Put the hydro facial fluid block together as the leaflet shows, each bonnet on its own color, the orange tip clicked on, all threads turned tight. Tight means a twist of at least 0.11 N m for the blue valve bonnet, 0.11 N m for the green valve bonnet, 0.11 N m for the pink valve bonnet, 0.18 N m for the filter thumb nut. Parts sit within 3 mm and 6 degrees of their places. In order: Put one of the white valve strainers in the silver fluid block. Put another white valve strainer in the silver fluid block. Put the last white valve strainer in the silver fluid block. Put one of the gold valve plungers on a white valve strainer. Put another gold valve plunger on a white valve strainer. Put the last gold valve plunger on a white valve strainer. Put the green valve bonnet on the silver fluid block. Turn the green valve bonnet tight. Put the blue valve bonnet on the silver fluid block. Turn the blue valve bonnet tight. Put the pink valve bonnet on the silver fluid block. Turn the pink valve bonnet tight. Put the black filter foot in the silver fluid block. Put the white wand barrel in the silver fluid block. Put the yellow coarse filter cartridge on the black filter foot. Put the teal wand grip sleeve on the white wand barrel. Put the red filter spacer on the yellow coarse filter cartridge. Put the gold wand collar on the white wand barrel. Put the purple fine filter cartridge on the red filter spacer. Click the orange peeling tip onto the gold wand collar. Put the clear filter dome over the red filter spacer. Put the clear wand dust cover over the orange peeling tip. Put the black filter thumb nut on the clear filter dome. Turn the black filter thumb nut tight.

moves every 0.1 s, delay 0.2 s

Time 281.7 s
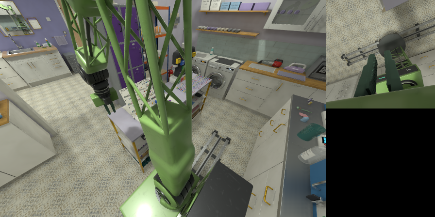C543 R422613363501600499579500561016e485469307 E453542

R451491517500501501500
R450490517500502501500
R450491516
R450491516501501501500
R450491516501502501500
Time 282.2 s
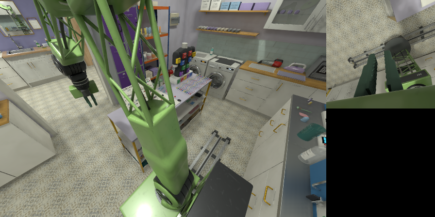C543 R394607372501600499581500558016e469473316 E453542

R451491516
R451491517500501500500
R452492516500502500500
R456493514
R467494511500501501500
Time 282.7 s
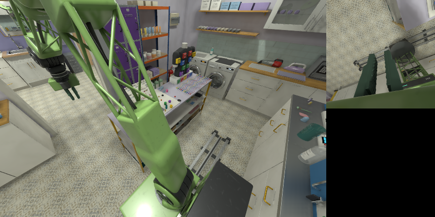C543 R366602381501600500583500556016e451480325 E453542

R478495507
R489497503
hold
hold
R500500500
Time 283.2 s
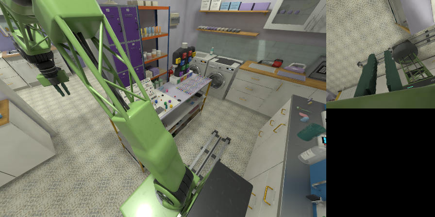C543 R353600385500600500584500555016e441485330 E453542

hold
hold
B500497501
B500493502
B500489503
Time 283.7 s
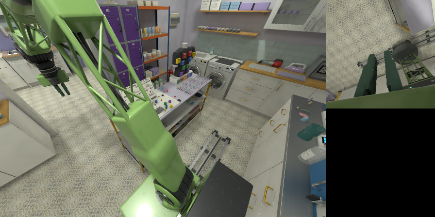C543 R353600386500600500584500555016e440485330 E453542

B500485505
B500480507
B499476508
B499472508
B500468509
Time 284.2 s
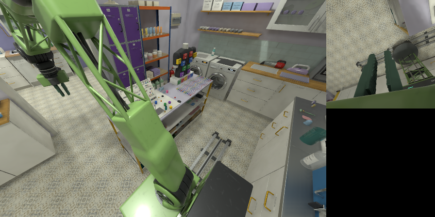C543 R353600385500600500584500555016e440485329 E453542

B499464511
B498460513
B498456514
B497453515
B496450515
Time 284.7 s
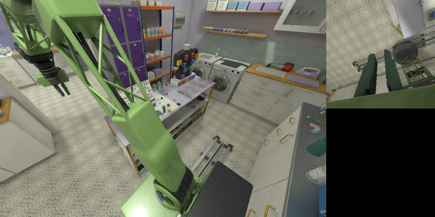C543 R353600386500600500584500555016e439485329 E453542

B496447516
B495444517
B493441518
B492438519
B492436520
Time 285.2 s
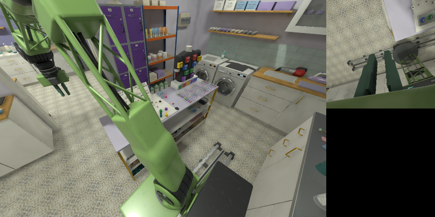C543 R353600385500600500584500555016e438485328 E453542

B490435520
B488434521
B488432521
B486431521
B484430522
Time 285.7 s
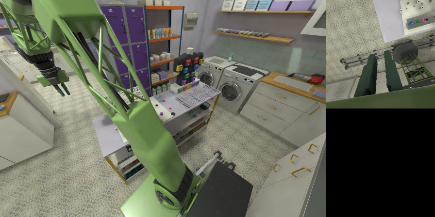C543 R353600386500600500584500555016e438485328 E453542

B484430522
B483430522
B481431522
B479431522
B479432522
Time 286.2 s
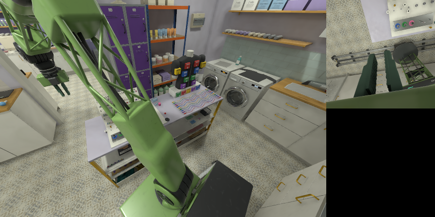C543 R353600385500600500584500555016e438485328 E453542

B478433521
B477435521
B477437521
B477439520
B476441519
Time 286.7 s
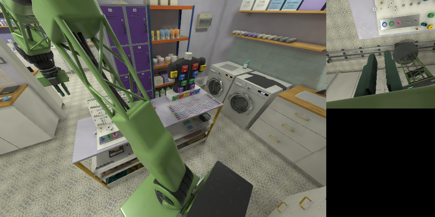C543 R353600386500600500584500555016e437485329 E453542

B476444519
B477447518
B477449517
B477452516
B478456515
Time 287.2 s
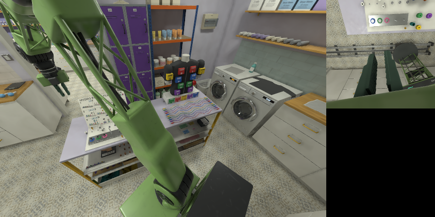C543 R353600385500600500584500555016e438485329 E453542

B479459514
B480462514
B482465513
B484469511
B485473509
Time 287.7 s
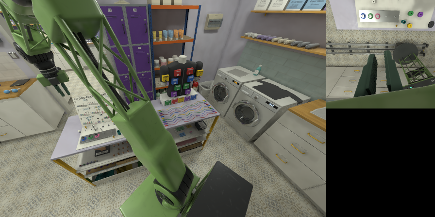C543 R353600386500600500584500555016e438485329 E453542

R500500500 B486477508
B488480508
B491484506
B493488504
B495491503
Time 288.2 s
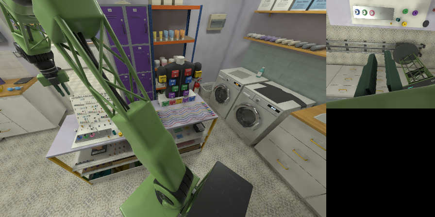C543 R353600386500600500584500555016e440485329 E453542

B497495502
hold
hold
hold
hold
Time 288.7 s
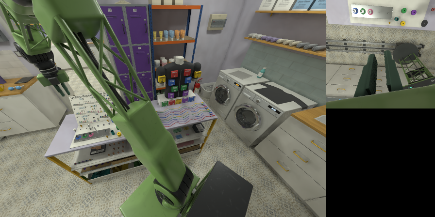C543 R353600386500600500584500555016e441485330 E453542

hold
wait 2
R500501500
R500505500e500505500
R500510500e500511500
R500515500e500515500
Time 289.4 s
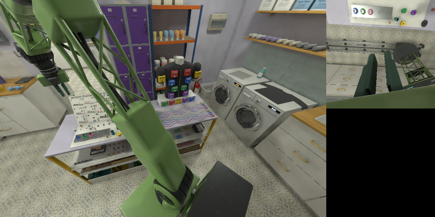C543 R353600386500600500584500555016e440485330 E453542

R500518500e500518500
R500522500e499520500
R500525500e498521501
R500523500e499520501
R500520500e500520500
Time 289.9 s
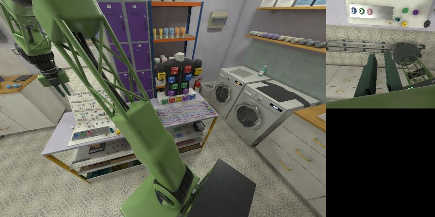C543 R353601386500600500584500555016e440485330 E453542

R500519500e500520500
R500520500e500520500
R500520500e500520500
R500519500e500520500
R500520500e500520500
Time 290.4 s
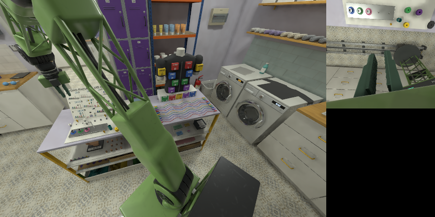C543 R353602386500600500584500555016e440485330 E453542

R500520500e500520500
R500519500e501520500
R500519500e501520500
R500521500e500520500
R500520500e500520500
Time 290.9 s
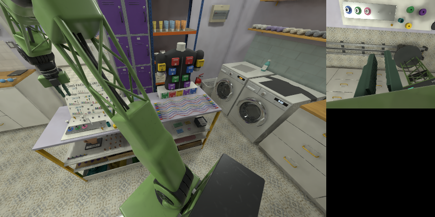C543 R353601386500600500584500555016e440485330 E453542

R500520500e500520500
R500520500e500520500
R500520500e500520500
R500519500e500520500
R500520500e500520500
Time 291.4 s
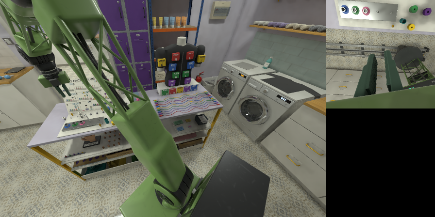C543 R353602386500600500584500555016e440485330 E453542

R500520500e500520500
R500520500e500520500
R500519500e501520499
R500518500e501520499
R500516500e502519499
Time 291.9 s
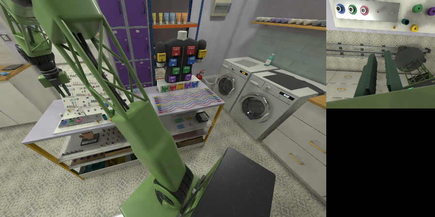C543 R353602386500600500584500555016e440485330 E453542

R500513500e502517499
R500508500e501511499
R500503500
hold
hold
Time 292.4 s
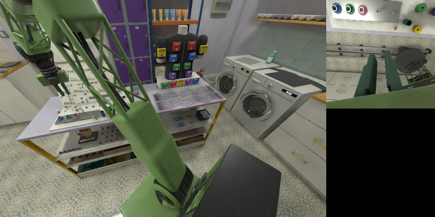C543 R353599386500600500584500555016e441485330 E453542

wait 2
E507500
E530498
E561496
E589494
E600493
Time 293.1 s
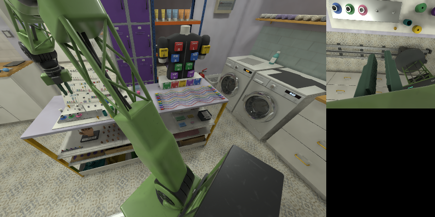C543 R359600391500600500586500552016e444485332 E455542

E591493
E562495
hold
hold
hold
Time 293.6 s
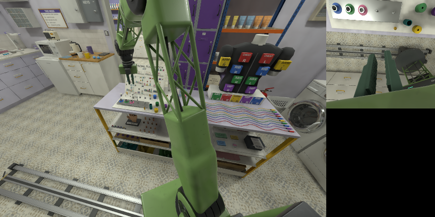C541 R445600435500600500600500508016e495486344 E482540

hold
hold
hold
R498505504500500500521
R497511510500501500500
R494520521500502500500
